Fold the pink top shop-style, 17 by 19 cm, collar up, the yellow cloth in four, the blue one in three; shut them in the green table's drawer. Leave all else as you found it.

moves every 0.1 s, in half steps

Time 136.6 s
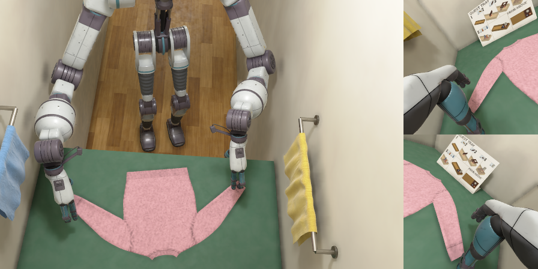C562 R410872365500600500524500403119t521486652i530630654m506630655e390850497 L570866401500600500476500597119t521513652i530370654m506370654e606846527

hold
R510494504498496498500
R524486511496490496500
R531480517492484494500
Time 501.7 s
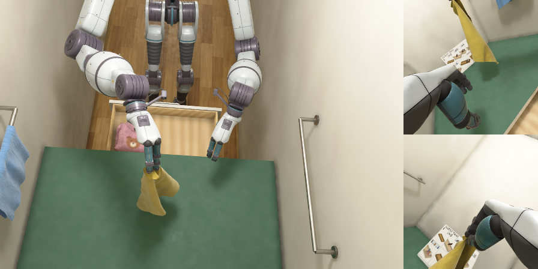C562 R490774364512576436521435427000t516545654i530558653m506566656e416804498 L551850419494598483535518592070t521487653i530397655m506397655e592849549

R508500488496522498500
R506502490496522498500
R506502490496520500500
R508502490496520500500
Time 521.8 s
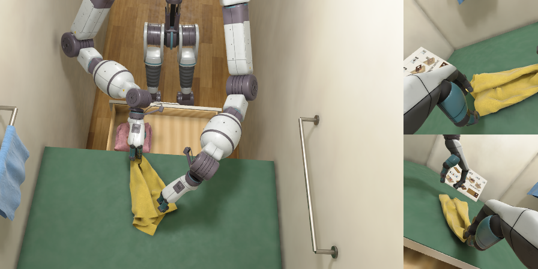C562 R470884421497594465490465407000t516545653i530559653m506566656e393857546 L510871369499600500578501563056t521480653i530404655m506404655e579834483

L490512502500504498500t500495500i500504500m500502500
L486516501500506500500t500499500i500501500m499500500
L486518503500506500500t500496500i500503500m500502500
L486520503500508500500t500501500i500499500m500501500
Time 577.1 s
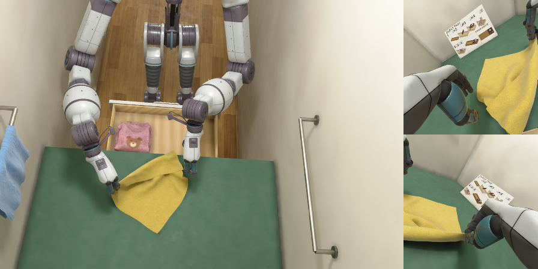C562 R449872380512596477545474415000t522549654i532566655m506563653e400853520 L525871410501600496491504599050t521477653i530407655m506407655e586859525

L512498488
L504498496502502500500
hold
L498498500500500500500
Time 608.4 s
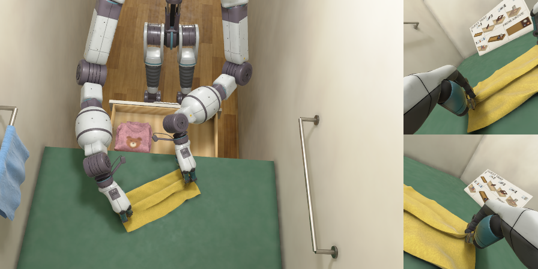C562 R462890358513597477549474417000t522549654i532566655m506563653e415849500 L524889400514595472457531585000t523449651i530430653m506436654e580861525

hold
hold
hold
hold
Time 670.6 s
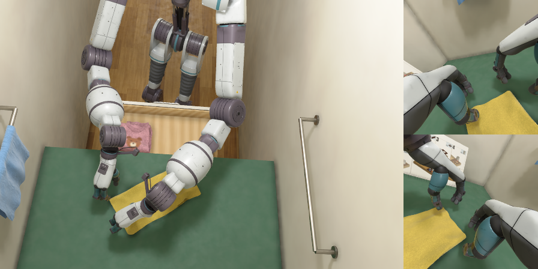C562 R446879379509599489453494412046t521525654i530591655m506591655e419847518 L465878348486599507583507555047t522476653i530408654m506408655e561827448

R519510481498510504500 L510520492498528502500
R519510481498510504500 L510520492498524502500
R517512483498510504500 L510514492498522502500
R515508485498510504500 L508514494498520502500
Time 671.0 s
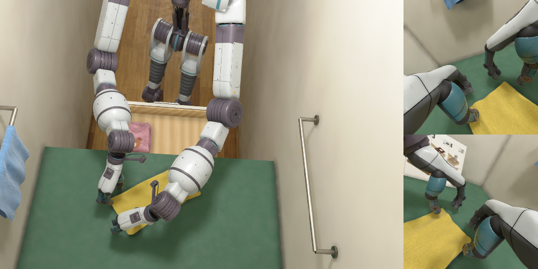C562 R450881374505599487446492416046t521525654i530591655m506591655e426846514 L467882346486599508591510539047t522476653i530408654m506408655e557824446

R513510486498510504500 L506512494498518500500
R513508486498510502500 L506512494498516500500
R508506488498508502500e513492486
R508506488500506502500e511492486 L502504500500504500500
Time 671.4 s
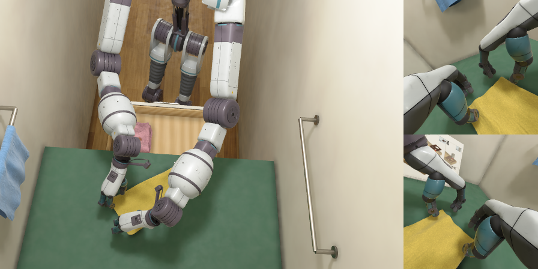C562 R452883372503599485441490420046t521525654i530591655m506591655e430845511 L468884346486599508595511531047t522476653i530408654m506408655e553821444

R504504492500504502500
hold
hold
R500498500
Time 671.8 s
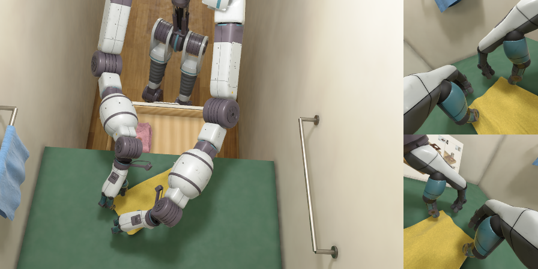C562 R453883371502599485440490421046t521525654i530591655m506591655e431845510 L468884346486599508595511530047t522476653i530408654m506408655e553821443

hold
hold
R500498500 L500498500
L500494498
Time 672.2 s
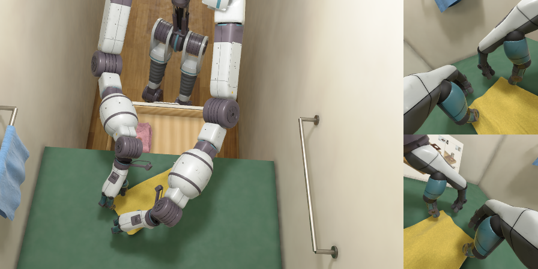C562 R453883371502599485440489421046t521525654i530591655m506591655e431845510 L468884346486599508595511530047t522476653i530408654m506408655e553821443

R498498500
hold
hold
hold
L498500500
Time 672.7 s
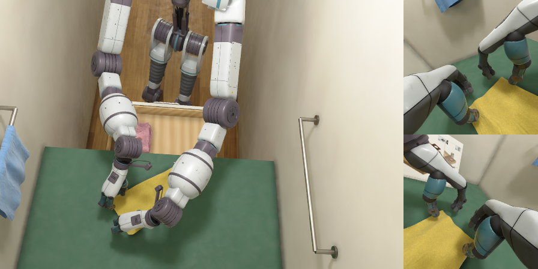C562 R452883371502599485440490421046t521525654i530591655m506591655e431845510 L468883346486599508595511530047t522476653i530408654m506408655e553821443

Le488510508
Le475518513
Le471520517
Le471518515
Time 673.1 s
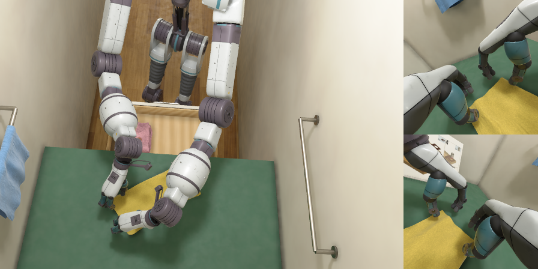C562 R452883371502599485440489421046t521525654i530591655m506591655e431845510 L468883346486599508595511530047t522476653i530408654m506408655e549824446

Le469516515
Le467514515
Le471510513
hold
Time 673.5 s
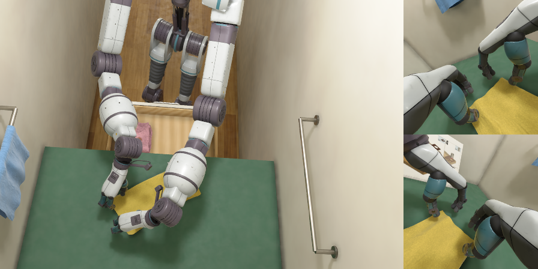C562 R452882371502599485440489421046t521525654i530591655m506591655e431845510 L468883345486599508595511530047t522476653i530408654m506408655e542827448

hold
hold
L502500500
hold
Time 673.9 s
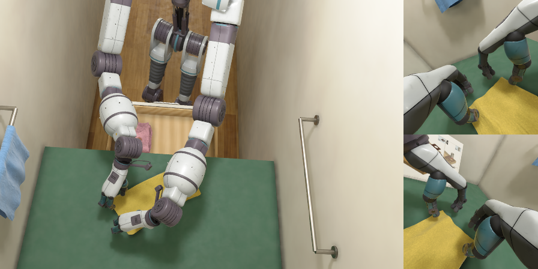C562 R452883371502599485440489421046t521525654i530591655m506591655e431845510 L468883346486599508595511530047t522476653i530408654m506408655e542827449

R500500500
Re476488493
Re453474486
R500500500e445466482
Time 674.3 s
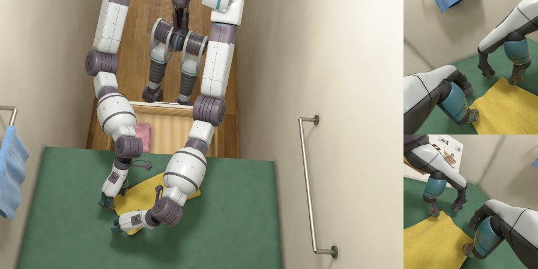C562 R453882371502599485440489421046t521525654i530591655m506591655e426842508 L468883346486599508595511530047t522476653i530408654m506408655e542827449

Re447464482
Re449462480
Re457464482
hold
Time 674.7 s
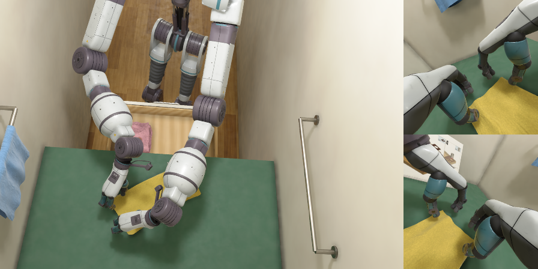C562 R452883371501599485440489421046t521525654i530591655m506591655e416834504 L468883346486599508595511530047t522476653i530408654m506408655e542827449

R500500500
hold
hold
hold
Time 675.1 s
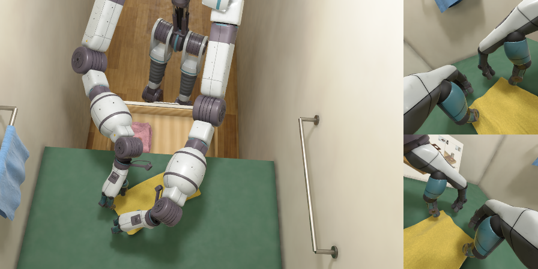C562 R453883371502599485440489421046t521525654i530591655m506591655e415834504 L468883346486599508595511530047t522476653i530408654m506408655e542827449

R500506500498500502500 L496506498500498504500
R500514500498502504500 L492514498498498506500
R500520502498502504500 L492518498496500506500
R500516500498502504500 L492514498496500508500
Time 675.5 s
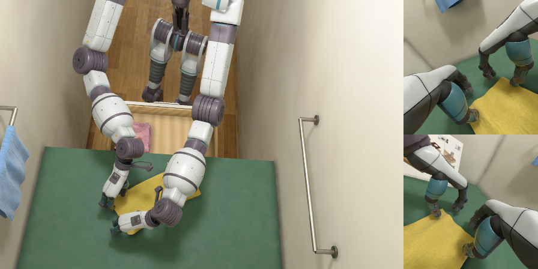C562 R452886371499599484439487422046t521525654i530591655m506591655e416835504 L467886345482598506594515530047t522476653i530408654m506408655e541828449

R500516500498502504500 L492512496496500508500
R500516500498502504500 L494514498496500506500
R500514500 L496512498
R500510500498500500500e496498500 L498510500
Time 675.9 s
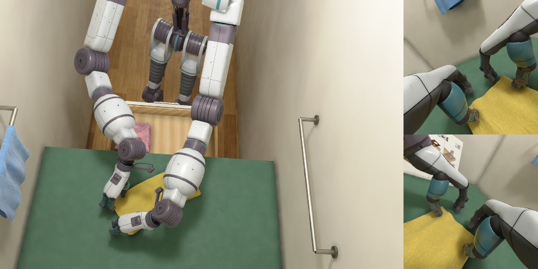C562 R452888371497598483439485422046t521525654i530591655m506591655e418836505 L466889345479598504594519530047t522476653i530408654m506408655e541829450

R500508500 L500506500
R498508500 L500508500
R500510500 L500510500
R500508500 L500508500
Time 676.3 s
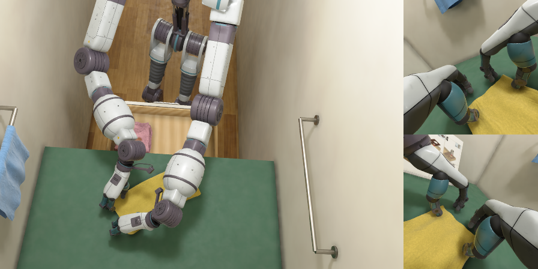C562 R452890371497598482439484422045t522525653i530591655m506591655e417835505 L465890344479598504593519530047t522475653i530408654m506408655e540828450

L504508504
L506508506t499500500
Rt499499500 L508506506
L508506506
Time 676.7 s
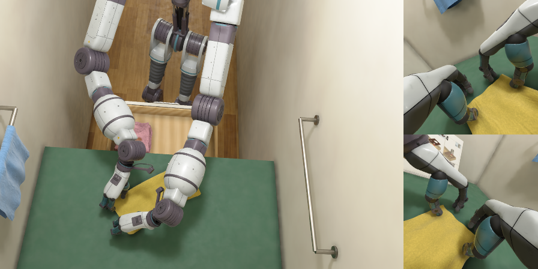C562 R452891371498598482439484422045t522526653i530591655m506591655e417836505 L466890345479598504594519530043t520472653i530408654m506408655e541829451

Rt499498500 L508506506t501504501
L510506506t501505501
L510504506t501507501
L510504506
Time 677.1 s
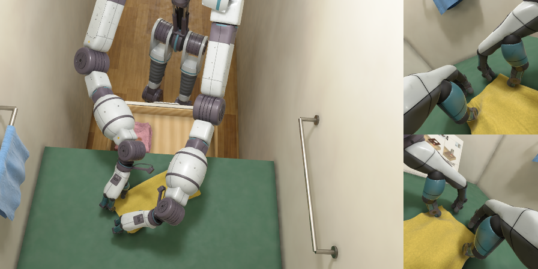C562 R452891371498598482439485422045t522526653i530591655m506591655e417836505 L468890347479598504594519530043t521472653i530408654m506408655e543831452

Rt498498500 Lt502509501
hold
Rt498497500 Lt501509501
hold
R500502500 Lt500503500i500501500m500502499
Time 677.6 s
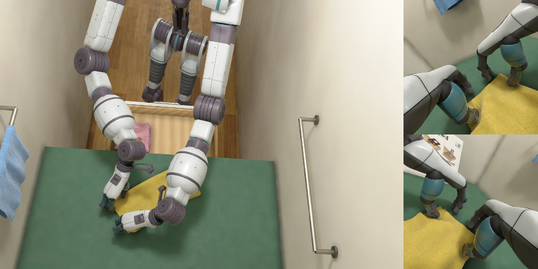C562 R452891371497598482439484422046t522525653i530591655m506591655e417836505 L468890347479598504594519530046t522474653i530408654m506408655e543832453

R500502498502498498500 L506508502500502498500t500497500i500504500m500505500
R500502498506494496500 L508508504502504494500
R500504496506494496500 L508508504502502492500t499500500i500501500m500501500
R498502496506494496500 L506508504500500492500t500494499i500505499m500502499
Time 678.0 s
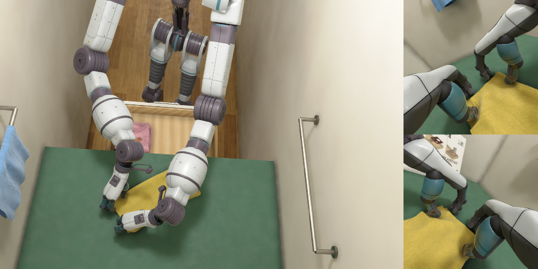C562 R452891371501599486441489420046t521525653i530591655m506591655e417835504 L470891348483598505595514529036t522468652i530412654m506412654e544831452

R500502498506494496500 L506506504500500492500t500504501i500499500m500501500
R500504498506494496500 L506506502502500492500t500500501i500503500m500503500
R500502496506494496500 L502504500502500494500t500506502i500499501m500500501
R500502496506496496500 L500506500500500492500m500499500
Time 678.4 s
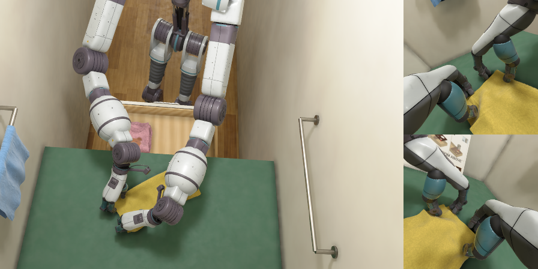C562 R452891370503599490444494417046t521525653i530591655m506591655e417833503 L471891348488599506595510529031t522465652i530414654m506414654e544830451

R500504498506496494500 L498506500500500492500t499507501m500499500
R500504498506494496500 L500506502502500492500t499508501
R500502498506494496500 L500506502502500492500t499508501
R500502498506494496500 L500508500500500492500t499507501
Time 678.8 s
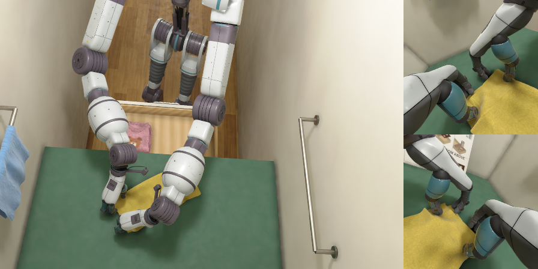C562 R453892370507600495447500415046t521524653i530591655m506591655e417832502 L470892348494600507596504529035t522469653i530413655m506413655e542829450

R500502498 Lt499507501
hold
Rt500499500
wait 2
R500504502t500503500i500496500m500497500 L504506502t500498500i500505500m500503500
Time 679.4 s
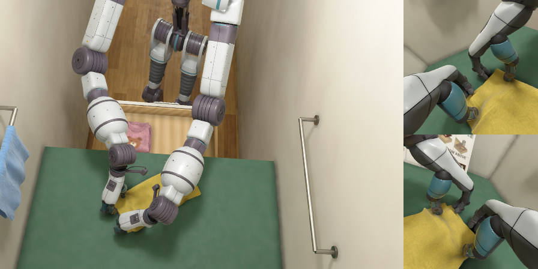C562 R453892370508600497448501414047t521524653i530591655m506591654e417832501 L470892348496600507596502529037t521471653i530413655m506414654e542828450

R502504504t500505500i500494500m500495500 L506506502t500496500i500506500m500505500
R504504506 L508506502t500496500i500506500
R504504506t500504500i500494500m500495500 L508506502t500496500i500506500m500505500
R504504504t500504500i500494500m500495500 L506506502t500497500i500506500m500505500
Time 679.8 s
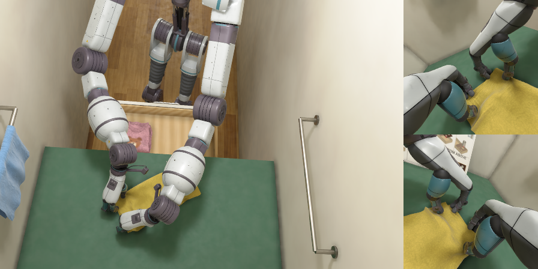C562 R453892371508600497448501414036t521529653i530584655m506587655e416832502 L472892348496600507596502529024t522465653i530421655m506419655e543829450

R504504504i500494500m500495500 L506506502t500498501i500507500m500505500
R506504506t500504500i500494500m500495500 L506506502t500497501i500507500m500505500
R506504506t500504500i500494500m500495500 L506506502t500496500i500507499m500505499
R504504506t500504500i500494500m500495500 L506506502t500495500i500507500m500505500
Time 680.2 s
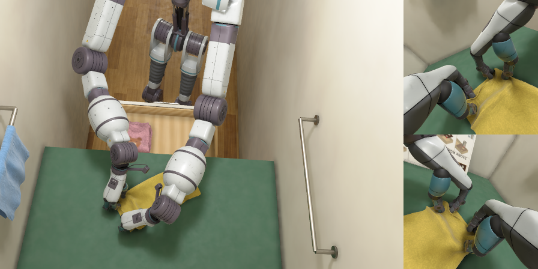C562 R454892372508600497448501414026t522533653i530577655m506583655e416833503 L472892349496600507596502529014t522461653i530428655m506424655e544830451

R504504506t500504500i500494500m500495500 L506506500t500495500i500506500m500505500
R504504506t500504500i500494500m500494500 L506506500t500495500i500506500m500505500
R504504506t499504500i500493500m500494500 L506506502t500495500i500507499m500506500
R506504506t499504500i500493499m500494499 L508506502t500494500i500506499m500506500
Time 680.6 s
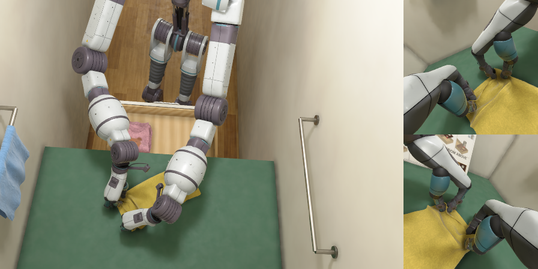C562 R454892373508600496448501414015t522538653i530570655m506578655e416833503 L473892349496600507596502529004t522456654i530435655m506429655e545830451

R506502506t499504500i500493499m500494499 L508506500t500494500m500506500
Rt500504500i500493499m500494500 Lt500493499m500501499
Rt500504500m500495500 L506506500t500492499
Rt500504500m500494500 Lt500491497i500507497m500505498
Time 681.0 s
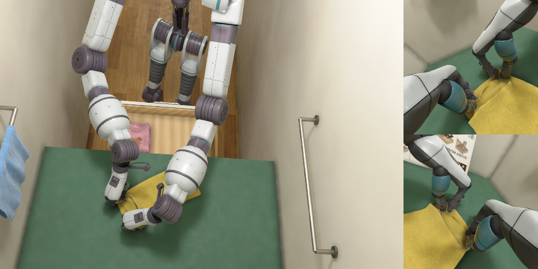C562 R455892374508600497448501414005t522543653i530563655m505573655e416834504 L474891349496600506596502529000t522454654i530435656m506430655e545831452

Rt499505500i500497499m500493499 Lt501482494i499514495m500509497
Rt499506500 Lt502473489i498521491m500511495
Rt500503499i500498499m501497498 Lt503472489i498521491m501509496
Rt501513496i499491497m501493497
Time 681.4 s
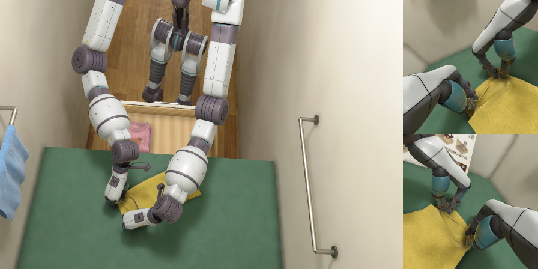C562 R455892374508600497448501414004t522543654i530564655m505571656e416834504 L474892349496600507596502529000t522450653i535439655m506437653e545831452

Rt502523492i499484494m501490496
R500502500t502529489i499480492m501488495
hold
Rt502529489
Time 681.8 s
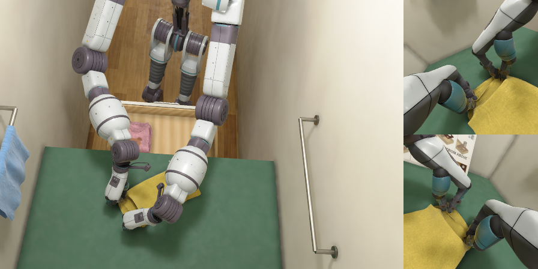C562 R455891374508600497448501414001t521544654i526562654m506568655e416834504 L474892349496600507596502529000t521449653i532437655m506436653e545831452

hold
R498504502
R498500502 L504500498
R500496502 L506496500
R502490502498500500500 L506490500
R502486504498500502500 L508486500502500502500
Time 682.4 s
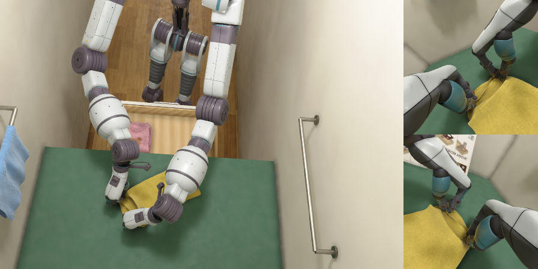C562 R456891374508600496448501414001t520544654i526562654m506568655e415834504 L474891350496600507596502529000t521449653i532437655m506436653e546832452

R502482504498500502500e490494500 L508482500
R504480504498500502500 L508480502
R504478506498500502500 L508478502500500502500
R504476506498500502500 L508478502
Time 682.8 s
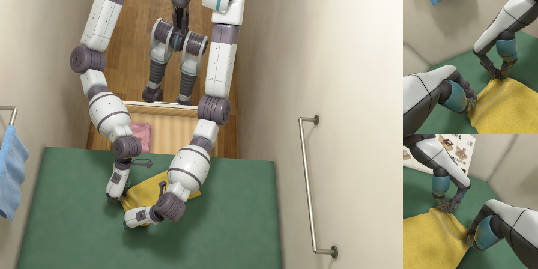C562 R457886375507600494448498414001t520544654i526562654m506568655e414833504 L475886350494600507596503529000t521449653i532438655m506436653e548832452

R504476506498500502500 L508478502502500502500
R504478504498500504500 L508476502
R502482504 L508480502500500502500
R504484504498500502500 L508484500500502502500
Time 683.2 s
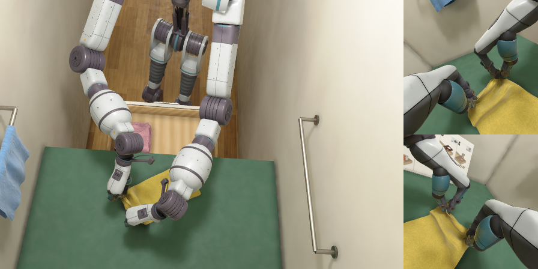C562 R458881376505600492448496414001t520544654i526562654m506568655e413833505 L476881351493599508596504529000t521449653i532438655m506436653e550833453

R502486502 L506486498
R502490502 L504488498502500502500
R500494502
L504498498500500500500
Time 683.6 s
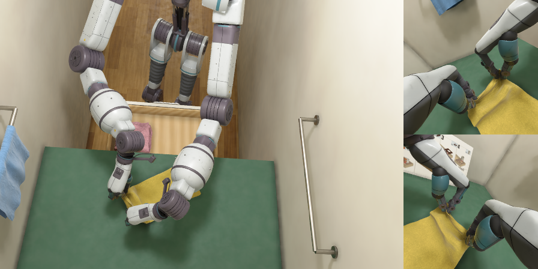C562 R458879376505599491448495414001t520544654i526562654m506568655e413833505 L477879351492599509596506529000t521449653i532438655m506436653e551832452

hold
hold
R504494504500502500500 L506494502
R508488508 L512486504
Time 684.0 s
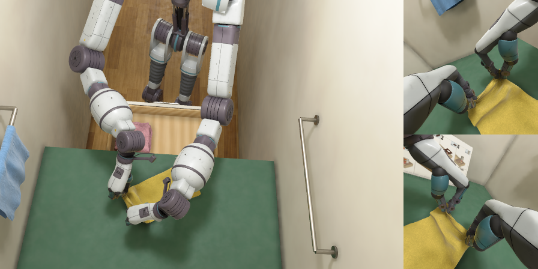C562 R459878376505599491448495415001t520544654i526562654m506568655e413833505 L477878351492599509596505529000t521449653i532438655m506436653e551833453

R512484510498502500500 L516482505
R514482511498504500500 L516484507
R516484511500504500500 L516484509502500500500
R518482511500504500500e502498496 L520482509502500502500
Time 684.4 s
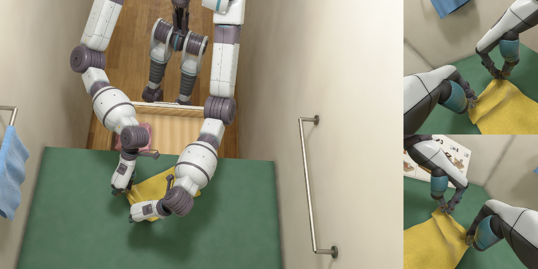C562 R462874378505599490446494416001t520544654i526562654m506568655e414834505 L481874354491599509596506529000t521449653i532438655m506436653e554834454

R519480515e502498496 L522480509
R523480517500504500500e504500498 L526480511
R527480517500504500500 L527476513
R529480519498504502500 L531478515502500502500
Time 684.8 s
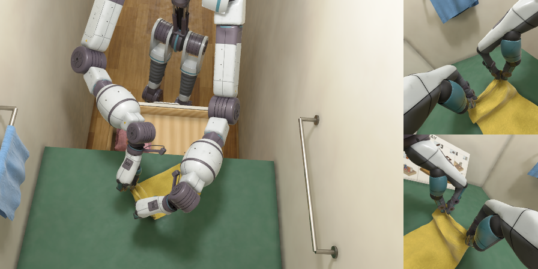C562 R467870381505599489444494418001t520544654i526562654m506568655e415834504 L485870356491599509596506529000t521449653i532438655m506436653e559836456

R531480521 L533480517
R537480524500502502500 L537480520500500502500
R541480526 L541478522500500502500
R547482530498500502500 L547480524500500502500
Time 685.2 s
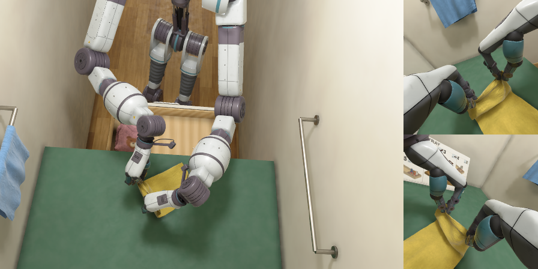C562 R475866386504599487442492419001t520544654i526562654m506568655e418836504 L492866360489599509595508529000t521449653i532438655m506436653e566838459

R547482530 L549482526500500504500
R549488530498500502500e516506497 L549486526e535518525
R549494530498500502500 L551494524500502504500e533516527
R547504530498500504500 L549504524500502504500
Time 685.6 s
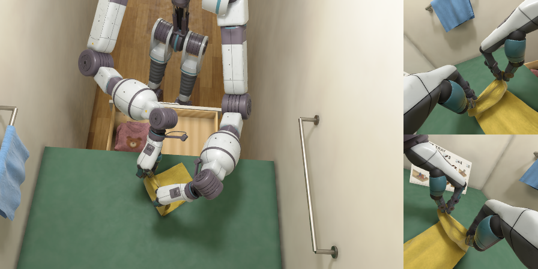C562 R485863393503599485442489419001t520544654i526562654m506568655e422837505 L502863366486599508595511529000t521449653i532438655m506436653e574842465

R547514528498500504500 L547512524500500504500
R545524530498500504500 L545522524500500504500
R543528528496500502500 L543526522498500504500t503475489
R539526524496500502500 L541524520498500504500
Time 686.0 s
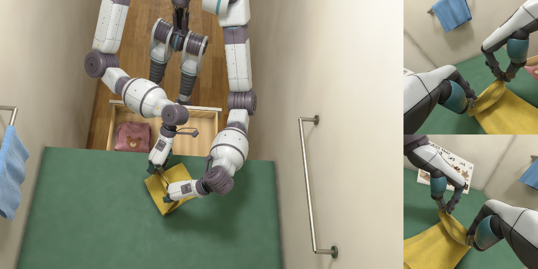C562 R496867399500598481443485419001t520544654i526562654m506568655e427841507 L512868372483598507595515529000t521450653i532438655m506436653e581846473

R535528521498498504500 L535526517500500504500
R529526519498500504500e514510505 L531526515500500504500
R525526517498500502500e512508506 L529524513498500504500
R523526515498500502500e512510508 L525524513498500504500
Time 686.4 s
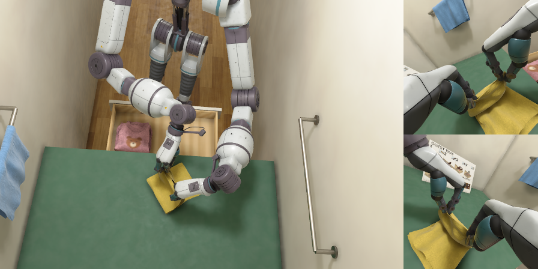C562 R503873403498598479443482420001t520544654i526562654m506568655e431844509 L518873376480598506594518529000t521450653i532438655m506436653e586849479

R521522513498500502500 L524520511
R520524513 L520522509500500502500
R516522511498500502500 L518520507
R514520509 L516518507500500502500
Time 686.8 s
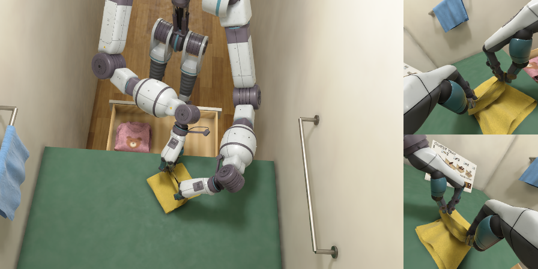C562 R507877405497597478443480420001t521544654i526562654m506568655e434846510 L522878378478597506594520529000t521450653i532438655m506436653e588851483

R512520508 L516518507
R510518508498498502500 L514516505498500502500
R506512506 L508510502
R500504502500500500500
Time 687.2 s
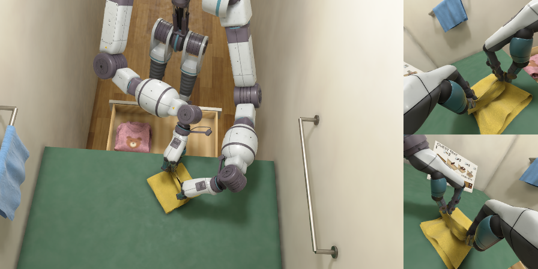C562 R509880406496597476444478420001t521544654i526562654m506568655e435847511 L524880379477597505594521529000t521450653i532438655m506436653e589852486

hold
L502498498
R498504500
R500504502 L504500500
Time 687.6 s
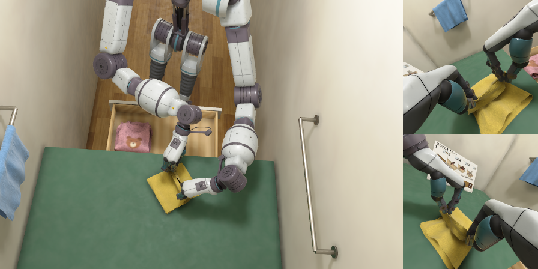C562 R509880406497597477444479420001t521544654i526562654m506568655e435847512 L524880379477597505594521529000t521450653i532438655m506436653e589852486

R504506504 L506504500
R506510504 L508508502500500502500
R506512504500500502500 L510510502
R508516506498500502500 L512514504
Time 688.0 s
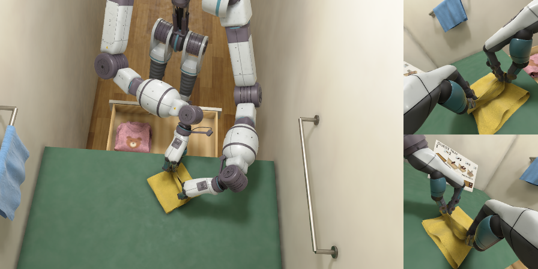C562 R510882407496597476444478420001t521544654i526562654m506568655e436848512 L525882380476597506593522529000t521450653i532438655m506436653e590852487

R512518506 L514514505498500502500
R512518508e504502502 L514516505
R510518506498500502500 L512516504500500502500
R506518504 L510516502500500502500
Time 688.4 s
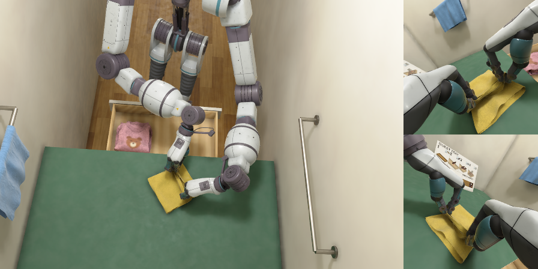C562 R512885408495597475444477421001t521544654i526562654m506568655e437848513 L527885381474597505593523528000t521450653i532438655m506436653e591853489

R506518504 L508516502
R504512504 L506512502
R502510504500500502500 L506508500498500502500
L504506500
